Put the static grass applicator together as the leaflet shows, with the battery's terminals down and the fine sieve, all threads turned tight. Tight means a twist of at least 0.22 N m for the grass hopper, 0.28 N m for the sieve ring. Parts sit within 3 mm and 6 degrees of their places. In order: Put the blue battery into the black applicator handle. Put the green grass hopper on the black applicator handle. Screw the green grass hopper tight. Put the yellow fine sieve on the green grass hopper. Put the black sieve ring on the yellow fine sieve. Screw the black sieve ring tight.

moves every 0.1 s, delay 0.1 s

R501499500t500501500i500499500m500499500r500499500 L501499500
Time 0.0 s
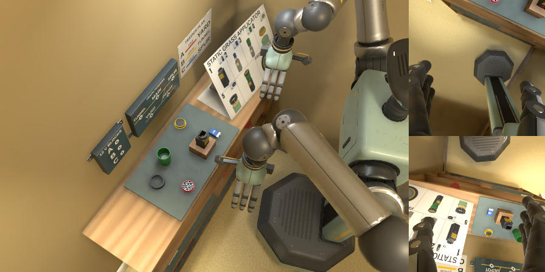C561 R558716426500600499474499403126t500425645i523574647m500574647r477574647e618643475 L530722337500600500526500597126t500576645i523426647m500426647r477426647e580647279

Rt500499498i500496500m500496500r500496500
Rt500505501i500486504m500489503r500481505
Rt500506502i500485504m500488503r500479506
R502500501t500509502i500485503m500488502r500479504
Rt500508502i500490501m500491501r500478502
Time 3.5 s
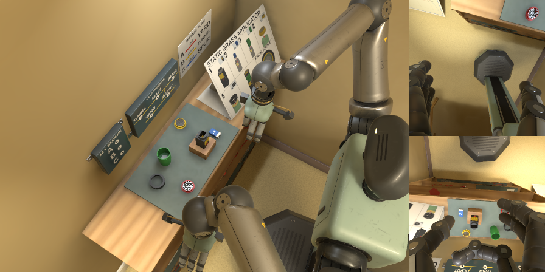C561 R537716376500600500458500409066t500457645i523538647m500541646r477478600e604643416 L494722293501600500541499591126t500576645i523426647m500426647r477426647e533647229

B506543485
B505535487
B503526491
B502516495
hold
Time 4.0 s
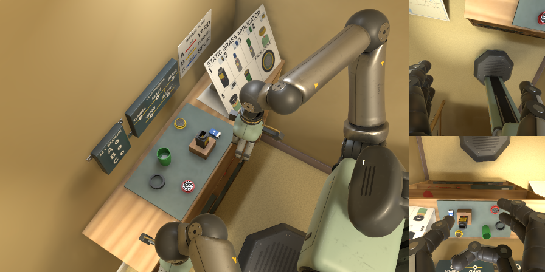C561 R530716365500600500455500411066t500457645i523538647m500541646r477478597e599643401 L484722283501600500545500589126t500576645i523426647m500426647r477426647e521647217

hold
R503501503 B500500500
R502506506499502500500
R501514510499507501500
R500526521497517502500
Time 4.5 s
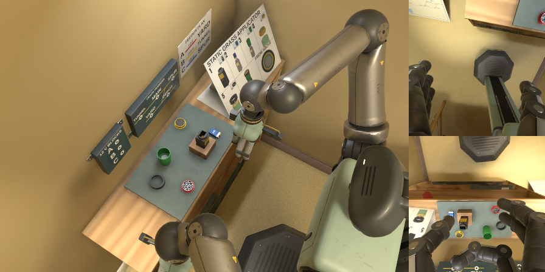C561 R531719368499600499450498413066t500457645i523538647m500541646r477478597e599645404 L484722284500600500545500589126t500576645i523426647m500426647r477426647e520647217

R500534532494526503500
R498538537492530503500
R496540539492531502500e509533535
R494540538492531501500e509533530
R492539536492530500500e508534527
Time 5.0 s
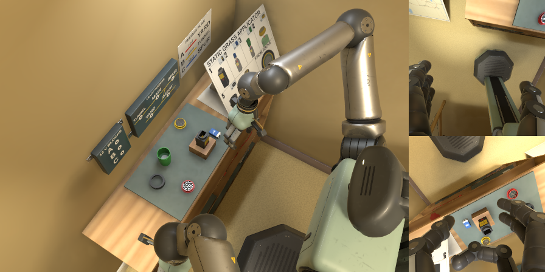C561 R528740387492599487413487453066t500457645i523538647m500541646r477478597e604663424 L484722284500600500545500589126t500576645i523426647m500426647r477426647e520647217

R489539536492529500500e505534524
R487540537492529500500e504533521
R487540537491529499500e501535519
R487541536490528498500e499539518
R485541534490527498500
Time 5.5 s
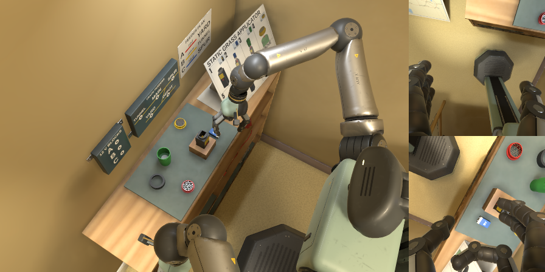C561 R521763407485596476401486508066t500457645i523538647m500541646r477478597e606683436 L484722284500600500545500589126t500576645i523426647m500426647r477426647e520647217

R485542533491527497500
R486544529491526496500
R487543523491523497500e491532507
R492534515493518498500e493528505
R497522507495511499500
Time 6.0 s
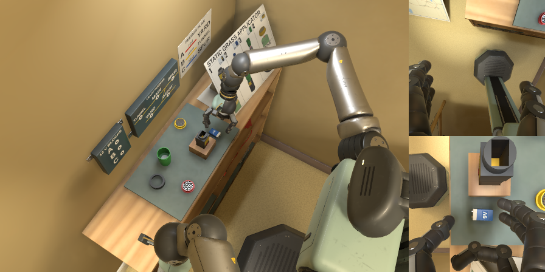C561 R514786422479592467415499552066t500457645i523538647m500541646r477478597e602699440 L484722284500600500545500589126t500576645i523426647m500426647r477426647e520647217

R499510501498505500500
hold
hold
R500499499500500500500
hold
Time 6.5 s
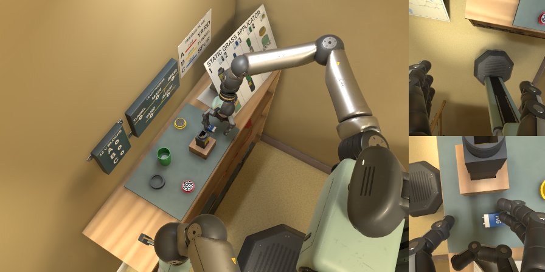C561 R513789423477591466417500556066t500457645i523538647m500541646r477478597e602701441 L484722284500600500545500589126t500576645i523426647m500426647r477426647e520647217

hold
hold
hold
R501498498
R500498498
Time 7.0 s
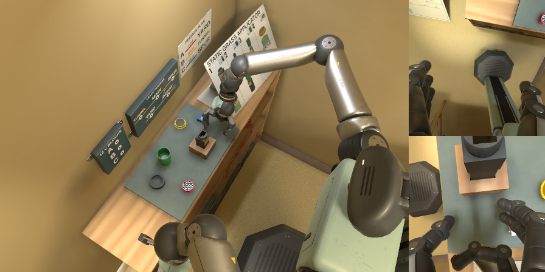C561 R513789423478591466417500556066t500457645i523538647m500541646r477478597e602701441 L484722284500600500545500589126t500576645i523426647m500426647r477426647e520647217

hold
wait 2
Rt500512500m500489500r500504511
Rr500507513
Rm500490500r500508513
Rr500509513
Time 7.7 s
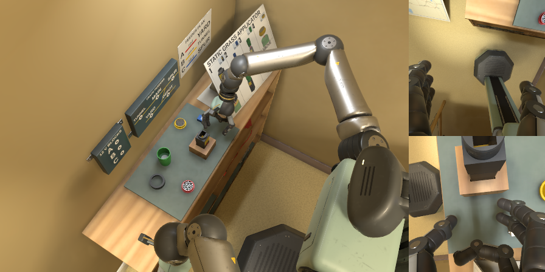C561 R513788422477591466417500556050t500465645i523538647m500533647r477482607e602701441 L484722284500600500545500589126t500576645i523426647m500426647r477426647e520647217

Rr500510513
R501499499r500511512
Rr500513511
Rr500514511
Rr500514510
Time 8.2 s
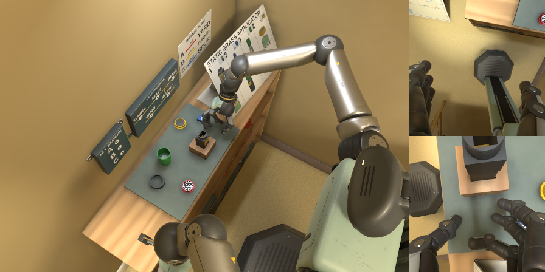C561 R513788422478591466417500556044t500468645i523538647m500530647r477497625e602701441 L484722284500600500545500589126t500576645i523426647m500426647r477426647e520647217

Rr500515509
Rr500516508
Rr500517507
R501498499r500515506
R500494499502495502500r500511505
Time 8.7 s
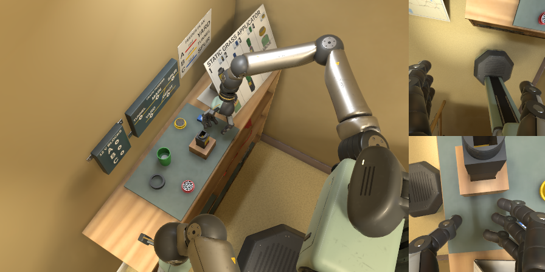C561 R513788422477591466417500556044t500468645i523538647m500530647r477518637e602701441 L484722284500600500545500589126t500576645i523426647m500426647r477426647e520647217

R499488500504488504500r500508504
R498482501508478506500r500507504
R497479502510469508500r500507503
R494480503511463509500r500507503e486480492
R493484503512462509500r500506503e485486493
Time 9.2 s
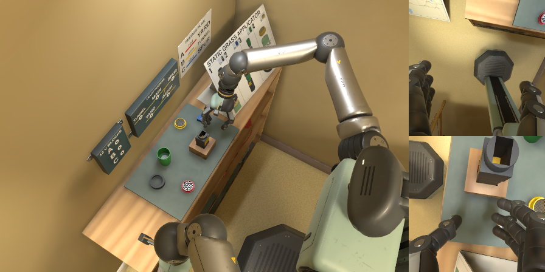C561 R512782423479593469404487526044t500468645i523538647m500530647r477532644e601696439 L484722284500600500545500589126t500576645i523426647m500426647r477426647e520647217

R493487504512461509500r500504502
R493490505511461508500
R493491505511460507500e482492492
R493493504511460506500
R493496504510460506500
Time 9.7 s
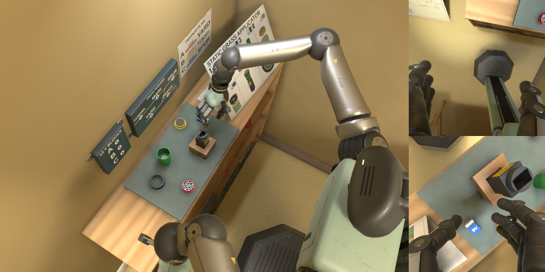C561 R508775426484596477416474452044t500468645i523538647m500530647r477538647e593690436 L484722284500600500545500589126t500576645i523426647m500426647r477426647e520647217

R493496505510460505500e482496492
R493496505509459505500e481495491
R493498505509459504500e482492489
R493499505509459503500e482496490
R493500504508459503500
